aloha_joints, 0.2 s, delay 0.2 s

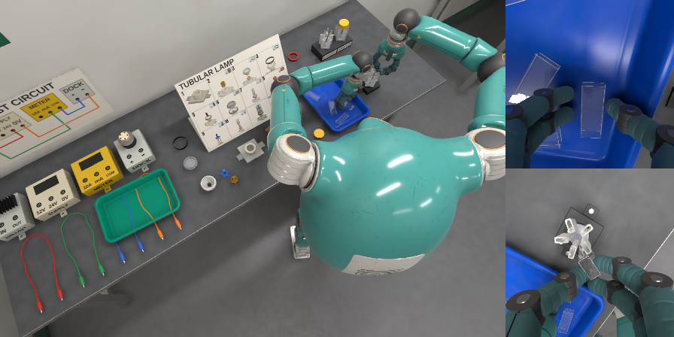R joints 80 47 -59 91 -102 96 -6, 512 -153 143, 6 -4 -100, -43 -90 1, 1, tips 0 -10 146, 12 12 147, -12 5 145. L joints 77 18 -67 77 -112 89 19, 456 -38 20, 1 0 -100, 61 -79 0, 31, tips 0 25 145, 12 -23 146, -12 -24 147. Torso joints 479. Base. Camera -281 307 1074, 39 4 -92, -1 -100 -5
[1.338, 0.313, -1.169, 1.343, -1.962, 1.556, 0.334, 0.25, 0.000, 0.025, 0.145, 0.012, -0.023, 0.146, -0.012, -0.024, 0.147, 1.397, 0.826, -1.033, 1.595, -1.773, 1.683, -0.110, 0.01, 0.000, -0.010, 0.146, 0.012, 0.012, 0.147, -0.012, 0.005, 0.145, 0.479, 0.000, 0.000, 0.000]

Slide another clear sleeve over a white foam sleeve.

[1.338, 0.313, -1.170, 1.344, -1.963, 1.554, 0.334, 0.25, 0.000, 0.025, 0.145, 0.012, -0.024, 0.146, -0.012, -0.024, 0.147, 1.398, 0.821, -1.036, 1.583, -1.777, 1.678, -0.118, 0.00, 0.000, -0.006, 0.144, 0.012, 0.005, 0.145, -0.012, 0.006, 0.145, 0.479, 0.000, 0.000, 0.000]
